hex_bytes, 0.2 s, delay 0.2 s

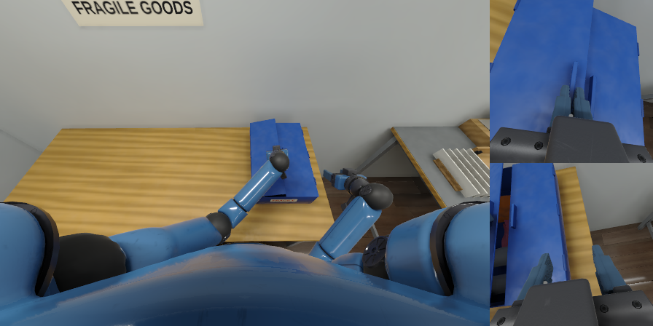R 375 603 325, 0 70 71, 100 -1 0, 60. L 158 674 486, 13 69 71, 98 -19 1, 8. Base. Head 0 58. Camera 830, 0 85 53, 100 0 0

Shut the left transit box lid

8008008008008008005DD7FC806804800800800EFE800800800800800
